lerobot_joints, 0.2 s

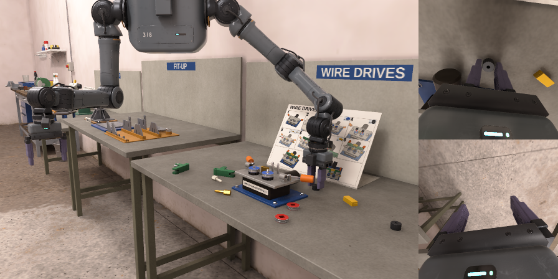R joints -2 0 17 102 10 -98 113, 407 -367 137, 4 1 -100, 65 -76 2, 94. L joints 1 50 -11 62 -61 -30 5, 328 564 23, 0 0 -100, 80 60 0, 30. Torso joints 633. Base. Camera 1516 224 442, -98 -4 -21, -3 100 -1
{"right_j1.pos": -2.0, "right_j2.pos": -0.3, "right_j3.pos": 16.5, "right_j4.pos": 101.8, "right_j5.pos": 10.0, "right_j6.pos": -97.9, "right_j7.pos": 112.7, "right_grip.pos": 100, "left_j1.pos": 1.0, "left_j2.pos": 49.9, "left_j3.pos": -10.8, "left_j4.pos": 61.5, "left_j5.pos": -61.1, "left_j6.pos": -30.4, "left_j7.pos": 5.1, "left_grip.pos": 32, "t1.pos": 632.7, "forward.pos": 0.0, "left.pos": 0.0, "turn_left.pos": 0.0}

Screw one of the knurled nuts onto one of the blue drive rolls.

{"right_j1.pos": -2.0, "right_j2.pos": -0.3, "right_j3.pos": 16.5, "right_j4.pos": 101.8, "right_j5.pos": 10.0, "right_j6.pos": -97.9, "right_j7.pos": 112.7, "right_grip.pos": 100, "left_j1.pos": 1.0, "left_j2.pos": 49.9, "left_j3.pos": -10.8, "left_j4.pos": 61.5, "left_j5.pos": -61.1, "left_j6.pos": -30.4, "left_j7.pos": 5.1, "left_grip.pos": 0, "t1.pos": 632.7, "forward.pos": -0.1, "left.pos": 0.2, "turn_left.pos": 0.0}
